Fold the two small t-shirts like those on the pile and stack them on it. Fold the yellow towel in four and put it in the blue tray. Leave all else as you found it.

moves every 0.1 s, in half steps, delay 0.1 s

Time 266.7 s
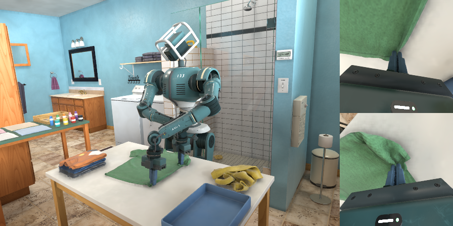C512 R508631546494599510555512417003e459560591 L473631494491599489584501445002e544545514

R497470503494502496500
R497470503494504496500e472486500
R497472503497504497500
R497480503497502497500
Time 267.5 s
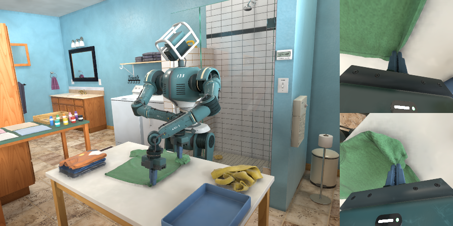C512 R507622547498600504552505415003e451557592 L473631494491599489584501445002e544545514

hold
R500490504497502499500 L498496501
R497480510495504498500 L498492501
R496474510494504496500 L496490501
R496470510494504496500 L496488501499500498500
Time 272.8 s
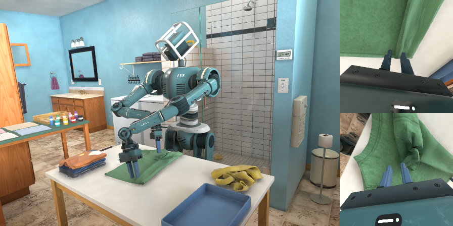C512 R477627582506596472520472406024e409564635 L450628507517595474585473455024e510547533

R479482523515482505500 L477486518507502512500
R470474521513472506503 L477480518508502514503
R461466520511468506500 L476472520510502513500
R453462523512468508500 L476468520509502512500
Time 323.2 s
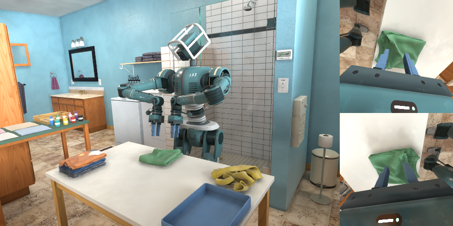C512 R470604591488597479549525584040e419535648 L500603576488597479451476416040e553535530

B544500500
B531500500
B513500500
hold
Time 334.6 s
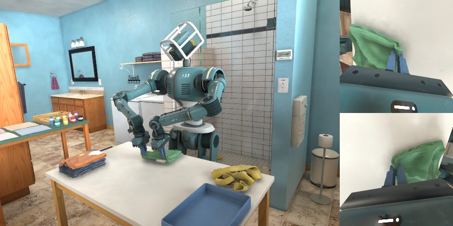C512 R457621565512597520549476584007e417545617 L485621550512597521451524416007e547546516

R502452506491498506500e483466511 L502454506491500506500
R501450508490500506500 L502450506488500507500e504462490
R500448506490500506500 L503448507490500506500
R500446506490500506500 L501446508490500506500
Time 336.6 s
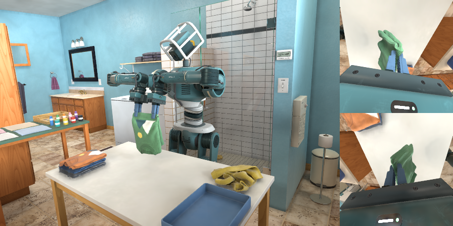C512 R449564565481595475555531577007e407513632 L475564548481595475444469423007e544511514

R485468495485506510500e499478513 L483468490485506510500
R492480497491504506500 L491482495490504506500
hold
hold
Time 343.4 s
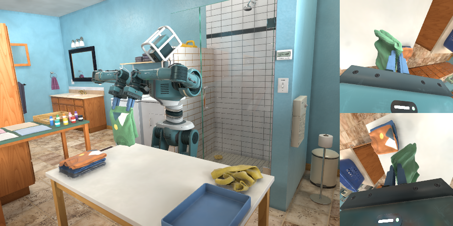C512 R413557587474591467556542571007e374509658 L438557569474591467444458429007e511507539

hold
hold
hold
hold
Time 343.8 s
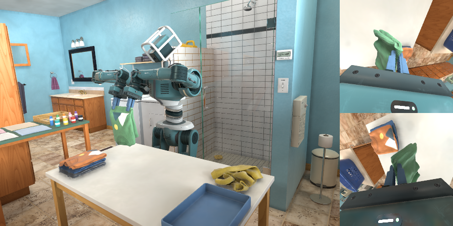C512 R413557587474591467556542571007e374509658 L438557569474591467444458429007e511507539

hold
hold
hold
hold
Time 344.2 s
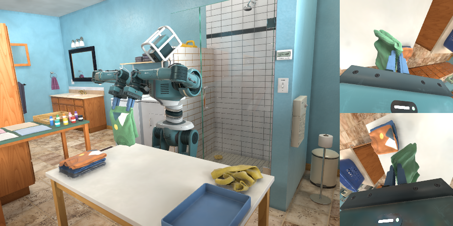C512 R413557587474591467556542571007e374509658 L438557569474591467444458429007e511507539

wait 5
R477498492495500504500 L479498491495500504500
R454496482490500508500 L454496482490500508500
R438496475488500509500 L436496476488500509500
R433496473490500508500 L431496474488500509500
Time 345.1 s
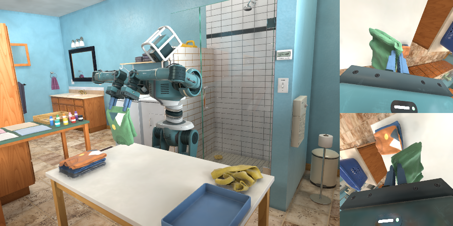C512 R407557585471588463554547570007e373510661 L432557566471588463446453431007e508507540

R426494471490500508500 L427494469488500509500
R420494467488500509500 L422494467488500509500
R418494466488500509500 L418494468488500509500
R416494467488500509500e496506521 L416494467488500509500e456502524
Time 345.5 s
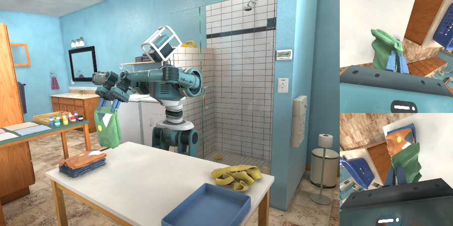C512 R391556578466584457551555566007e371513666 L416556560466583456449445434007e500508543

R418492468487500510500e496504517 L418492466488502509500e457500528
R423492469487500510500 L420492467489502511500e457504528
R426494471488500509500 L425492470489500511500e458504530
R431494472488500509500 L432494471488500509500
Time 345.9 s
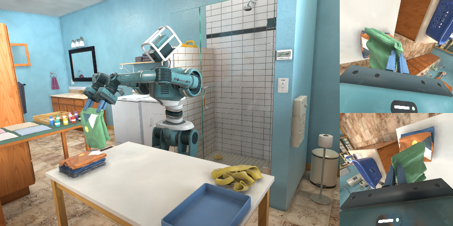C512 R374555571461577450548563561007e370514669 L399555553461578450452437439007e490509549

R441494476488502509500 L441494476488500509500
R454496482488502509500 L451496481489500511500
R474496489 L472498490492500507500
L492498497
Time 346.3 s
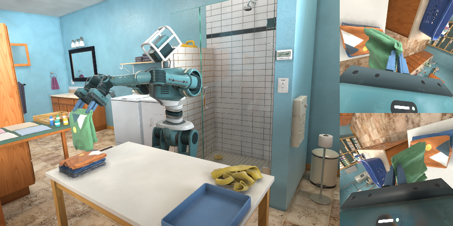C512 R362554567456571445544570556007e370516670 L387554548457571445456430444007e483510555

hold
hold
L500500500
hold
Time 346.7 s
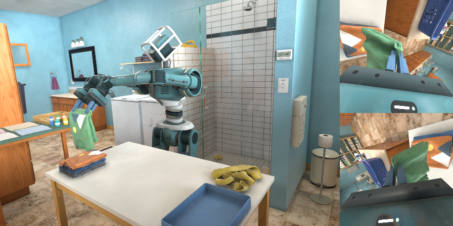C512 R362554566456571445544571556007e370517670 L387554548457571444456429444007e482511555

hold
hold
R500500500
hold
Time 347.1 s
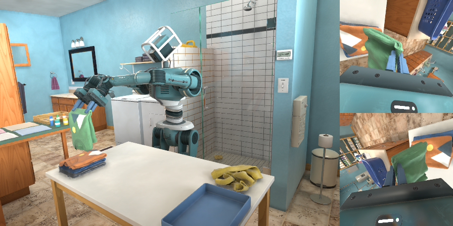C512 R362554566456571445544571556007e370517670 L387554548457571444456429444007e482511555

hold
hold
hold
hold
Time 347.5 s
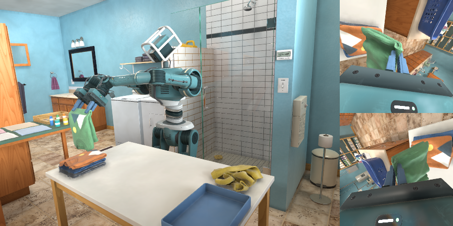C512 R362554566456571445544571556007e370517670 L387554548457571444456429444007e482511555

hold
hold
hold
hold
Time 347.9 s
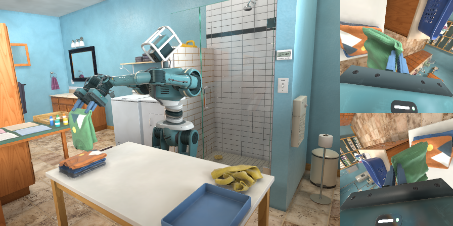C512 R362554566456571445544570556007e370517670 L387554548457571444456429444007e482511555

hold
hold
hold
hold
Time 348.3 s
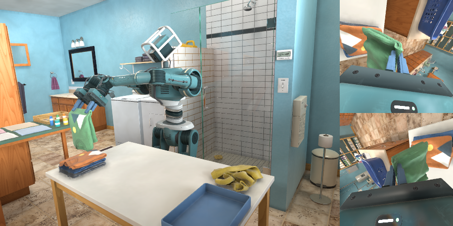C512 R362554566456571445544570556007e370517670 L387554548457571444456429444007e482511555

hold
hold
hold
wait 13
R488502487493500505500 L488502487495500504500
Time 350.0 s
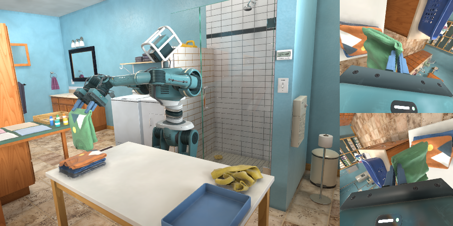C512 R362554566456571445544570556007e370517670 L387554548457571444456429444007e482511555

R479504474488500509500 L477502475488500509500
R470506467487500510500 L469504465487500510500
R465504462487500510500 L465504462487502510500
R462504459487500512500 L465506460487502512500
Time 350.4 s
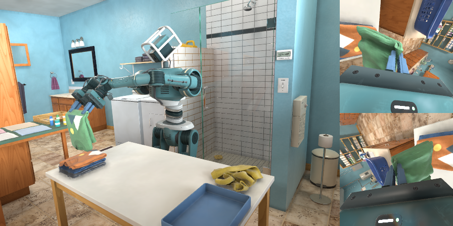C512 R358555562453565440540576551007e370519669 L382554543453565440460424449007e481512557

R464506458487500512500 L464506458487500512500
R464506458487500510500e506508476 L463504457487500510500
R465506460487500510500e506510476 L465506460485500510500e480514521
R467506466487500512500 L469506465486500512500
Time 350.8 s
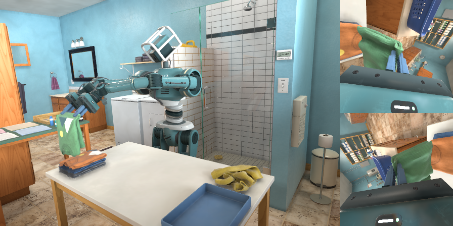C512 R350556553449556435535583544007e371522664 L375556534449556435465417456007e477517560

R473510470487500510500 L473508470487500512500
R476516473490500508500 L478518472490500508500
R481522475493500505500 L480520476493500505500
R484528481493500505500 L483528479495500504500
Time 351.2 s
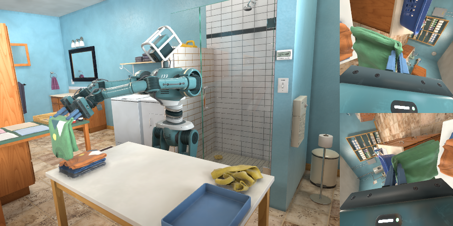C512 R343558546445547431529588537007e372526659 L368558527445546430472411463007e473521564

R484532483493500505500 L484532483493500505500
R485532484495500504500 L488532486493500505500
R488528487495500504500 L488526487495500504500
R495514493 L493514494
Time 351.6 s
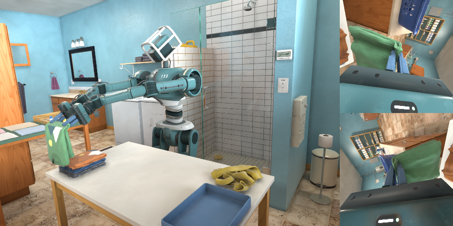C512 R340565542444542429526591533007e374531655 L365565523444542429474409467007e470528569

hold
hold
hold
hold
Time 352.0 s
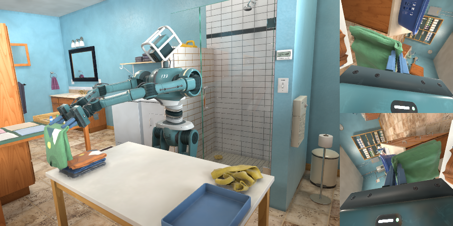C512 R339567541444541428525591532007e374533655 L364567523444541428475409468007e469530570

hold
hold
hold
hold
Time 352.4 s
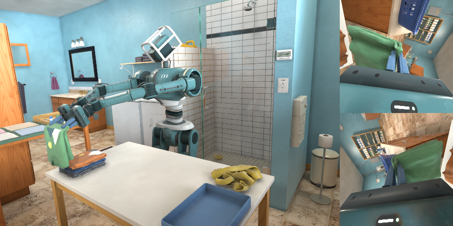C512 R339567541444541428525591532007e374533655 L364567523444541428475409468007e469530570

hold
hold
hold
hold
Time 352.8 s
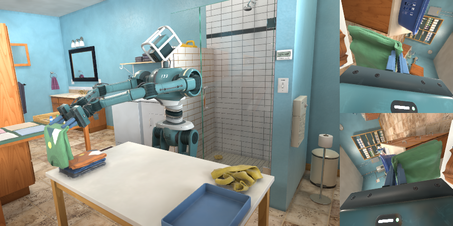C512 R339567541444541428525591532007e374532655 L364567523444541428475409468007e469530570

hold
hold
hold
hold
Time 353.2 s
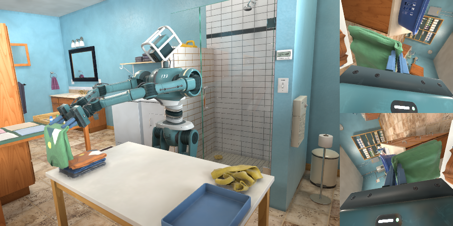C512 R339567541444541428525591532007e374532655 L364567523444541428475409468007e469530570

hold
hold
hold
hold
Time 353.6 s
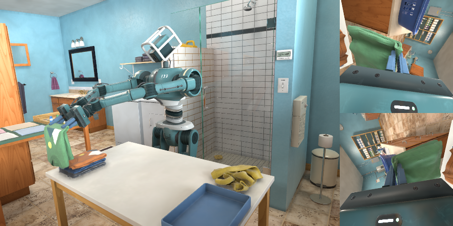C512 R339567541444541428525591532007e374532655 L364567523444541428475409468007e469530570

hold
hold
R501510502500500500500 L503510501
R504520505502500499500 L504520505502500499500
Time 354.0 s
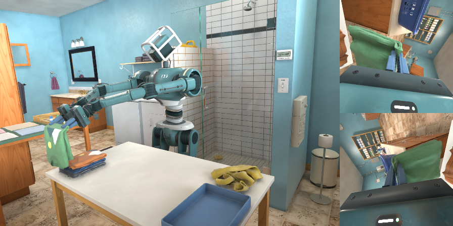C512 R339567541444541428525591532007e374532655 L364567523444541428475409468007e469530570

R506528509 L505528507
R506528510501500497500 L507528508501500497500
R506526510501500497500 L508528510501500497500
R509524512504500499500 L509524512504500499500
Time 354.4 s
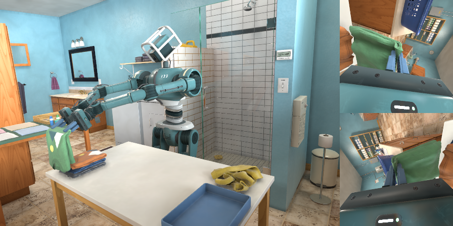C512 R341573543444543429526590534007e374535656 L366573524444543429473410466007e469532570

R512522514505500496500 L512522514506500498500
R516518517507500495500 L515518516505500496500
R517514521507500495500 L517514521506500493500
R518512523507500495500 L518512523506500493500
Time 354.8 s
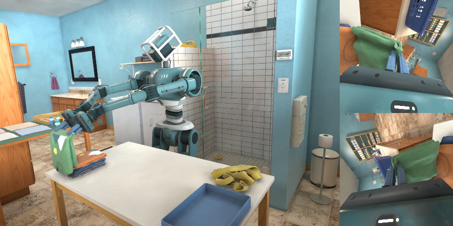C512 R344577546446547431529588537007e374536658 L368577528445547431471412463007e471533567

R519514525507500495500e493490516 L519514527507500495500e509490484
R521516526507500495500 L521516526509500494500e510490483
R519516527507500495500 L521516526507500495500e511492485
R521518526505500496500 L521518526505500496500
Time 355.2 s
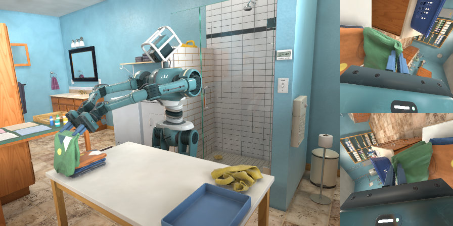C512 R348580552447553433532585542007e372535661 L373580533447553433467415458007e474531563

R521518526503500497500 L521520526
R521522526503500497500 L521522526503500497500
R519522527503500497500 L521522526505500496500
R519522527504500499500 L519524527
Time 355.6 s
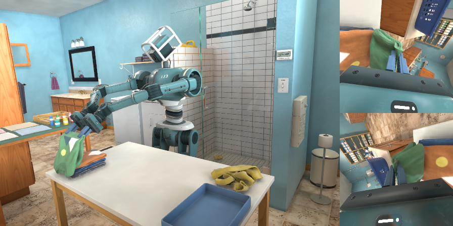C512 R352585557449556435535583544007e371535665 L377584539449556435465417456007e476531561

R521522526 L519524527
R521526526498500501500 L521526526499500503500
R519528525496500501500 L520528524497500503500
R518528523497500503500 L518530523496500501500
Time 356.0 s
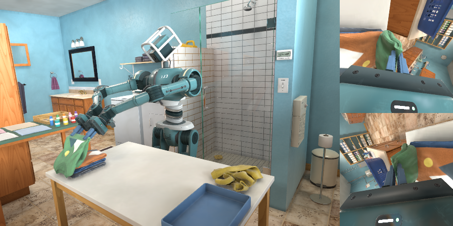C512 R357590563449556435534583544007e371538670 L382590544448556435466417456007e478533559

R518530523497502503500 L518530523496500501500e499512503
R518530523495500504500 L518530523495500504500e501512502
R518532523493500505500 L519532527493500505500e501518504
R519532525491500506500 L519532525491500506500e499524507
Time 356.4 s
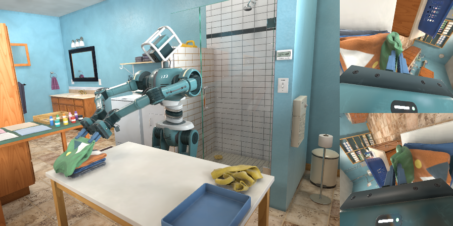C512 R361596568448553433532585542007e371543673 L386596549447552433468415459007e478536559

R519532525490500508500 L518532523490500508500e497524510
R518534523488500509500 L518534523490500508500
R516530519488500509500 L517530521490500508500
R513524516490500506500 L513526516490500508500
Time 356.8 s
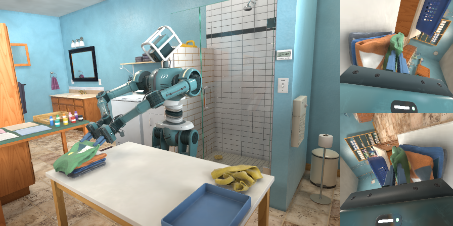C512 R365603573445545429527590535007e373549677 L389603555444545430472411465007e478541561

R506512509 L507514508
R501504504
L500498500
hold
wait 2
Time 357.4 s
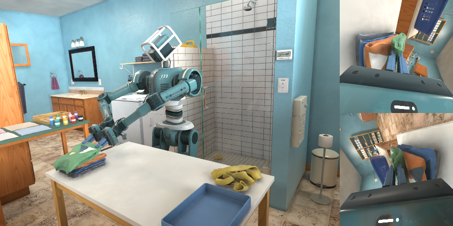C512 R366606575444541428526591532007e374552679 L391606556443541429475409468007e478544562

L500500500498500501500
hold
hold
R502506506499500503500 L502504506498500501500
R504510511497500503500 L505510513497500503500
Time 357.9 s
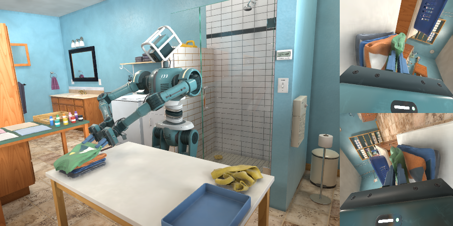C512 R366606575444541428525591532007e374552679 L391606556443540428475409468007e478544562

R509514516495500504500 L509516516497500503500
R510516520495500504500 L509516518495500504500
R510516520495502504500 L509516518
R507516519 L507516519496500501500
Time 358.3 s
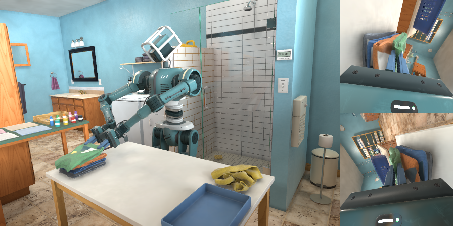C512 R368609579443537427523593530007e375555681 L393609560442537427477407471007e477547564

R509514516496500501500e500504506 L507514517494500502500e504526509
R506512515495500504500 L505510513495500504500e509526505
R503506507497500503500 L505506507
hold
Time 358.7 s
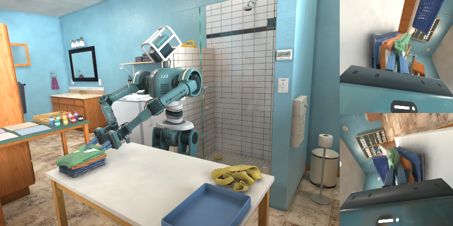C512 R369612582442534426521594527007e375556683 L394611563442534426479406473007e478552566

L501502502
hold
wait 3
R500498500 L500498500
R500496500500500500506 L500496500500500500505
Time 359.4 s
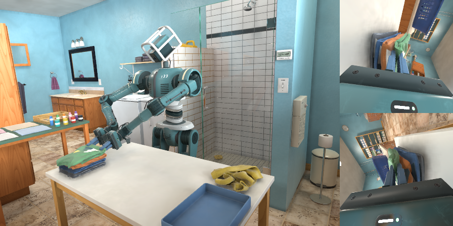C512 R369612582442534426521594527007e376557683 L394612563442534426479406473007e478553566

R501494502 L500494500
R501494502500500500506 L500494500500500500507
hold
R500498500 L502498499
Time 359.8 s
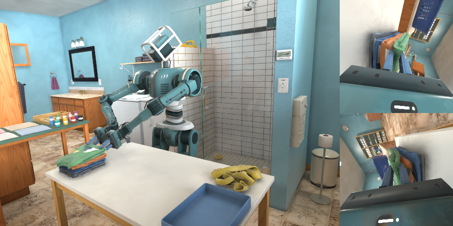C512 R369611582442534426521594527019e375556684 L394611563442534426479406473020e478552566

R500498500 L503498501500500500497
hold
R502500506 L501500504500500500503
R506500510 L506500509500500500504
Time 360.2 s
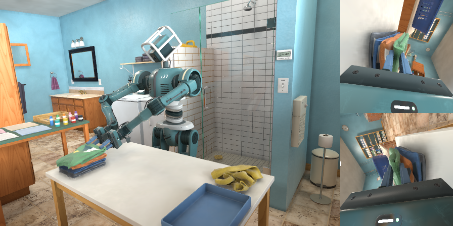C512 R369610582442534426521594527019e375556684 L394610563442534426479406473017e478552565

R513500516 L513500516
R517498521500500500503 L517500521
R520498524 L520500524
R520498524 L521498526
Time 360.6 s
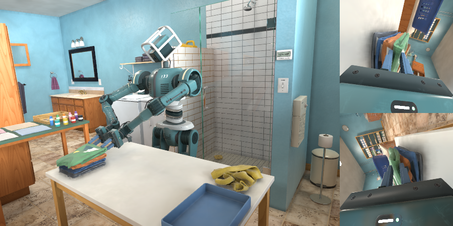C512 R372610585442534426521594527022e375556686 L397610566441534427479406473021e478552565

R518498523 L519498525
R517498521 L517496521502498499503
R514494518507500495500 L515492516506498493500
R510488515514500488503 L514486509513500488500
